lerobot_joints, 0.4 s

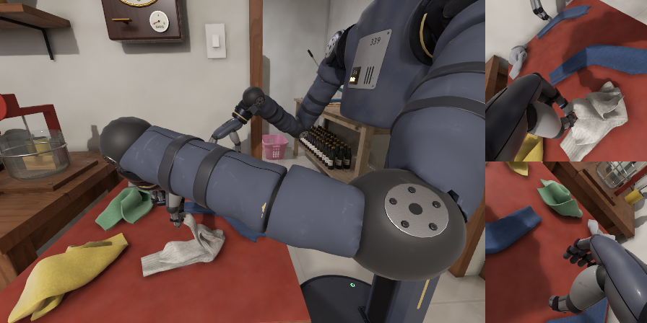R joints 15 31 -26 126 20 -88 29, 467 -170 908, 0 -1 -100, 98 18 0, 66, tips 15 6 124, 21 87 125, 4 87 125, -12 88 121, -27 88 110. L joints 44 31 -40 80 80 -82 -60, 551 151 888, 0 0 -100, -3 100 0, 0, tips 15 -39 123, 16 -55 125, 7 -45 63, -10 -43 56, -22 -42 51. Torso joints 734. Base. Camera 417 548 1161, -1 -94 -35, -100 2 -3
{"right_j1.pos": 14.6, "right_j2.pos": 30.9, "right_j3.pos": -25.9, "right_j4.pos": 126.5, "right_j5.pos": 19.9, "right_j6.pos": -88.3, "right_j7.pos": 29.0, "right_grip.pos": 69, "right_thumb_x.pos": 14.6, "right_thumb_y.pos": 6.3, "right_thumb_z.pos": 124.4, "right_index_x.pos": 21.1, "right_index_y.pos": 87.3, "right_index_z.pos": 125.4, "right_middle_x.pos": 3.9, "right_middle_y.pos": 87.2, "right_middle_z.pos": 125.4, "right_ring_x.pos": -12.4, "right_ring_y.pos": 88.0, "right_ring_z.pos": 121.2, "right_little_x.pos": -27.0, "right_little_y.pos": 88.1, "right_little_z.pos": 109.5, "left_j1.pos": 44.2, "left_j2.pos": 30.8, "left_j3.pos": -39.6, "left_j4.pos": 79.8, "left_j5.pos": 80.2, "left_j6.pos": -82.2, "left_j7.pos": -60.1, "left_grip.pos": 0, "left_thumb_x.pos": 15.5, "left_thumb_y.pos": -39.1, "left_thumb_z.pos": 123.2, "left_index_x.pos": 16.3, "left_index_y.pos": -54.8, "left_index_z.pos": 124.6, "left_middle_x.pos": 6.6, "left_middle_y.pos": -44.8, "left_middle_z.pos": 62.6, "left_ring_x.pos": -10.1, "left_ring_y.pos": -42.7, "left_ring_z.pos": 55.7, "left_little_x.pos": -22.0, "left_little_y.pos": -42.1, "left_little_z.pos": 50.8, "t1.pos": 734.4, "forward.pos": 0.0, "left.pos": 0.0, "turn_left.pos": 0.0}

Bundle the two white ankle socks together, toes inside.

{"right_j1.pos": 14.6, "right_j2.pos": 30.9, "right_j3.pos": -26.0, "right_j4.pos": 126.5, "right_j5.pos": 19.9, "right_j6.pos": -88.3, "right_j7.pos": 29.0, "right_grip.pos": 69, "right_thumb_x.pos": 14.6, "right_thumb_y.pos": 6.1, "right_thumb_z.pos": 124.4, "right_index_x.pos": 21.0, "right_index_y.pos": 87.5, "right_index_z.pos": 125.4, "right_middle_x.pos": 3.9, "right_middle_y.pos": 87.4, "right_middle_z.pos": 125.4, "right_ring_x.pos": -12.3, "right_ring_y.pos": 88.2, "right_ring_z.pos": 121.2, "right_little_x.pos": -27.7, "right_little_y.pos": 89.1, "right_little_z.pos": 109.4, "left_j1.pos": 43.2, "left_j2.pos": 32.2, "left_j3.pos": -39.4, "left_j4.pos": 83.5, "left_j5.pos": 81.2, "left_j6.pos": -83.6, "left_j7.pos": -59.8, "left_grip.pos": 0, "left_thumb_x.pos": 16.3, "left_thumb_y.pos": -50.0, "left_thumb_z.pos": 119.2, "left_index_x.pos": 18.0, "left_index_y.pos": -43.9, "left_index_z.pos": 120.5, "left_middle_x.pos": 6.5, "left_middle_y.pos": -44.3, "left_middle_z.pos": 63.5, "left_ring_x.pos": -10.2, "left_ring_y.pos": -42.9, "left_ring_z.pos": 55.5, "left_little_x.pos": -21.6, "left_little_y.pos": -42.1, "left_little_z.pos": 50.7, "t1.pos": 734.4, "forward.pos": 0.0, "left.pos": 0.0, "turn_left.pos": 0.0}
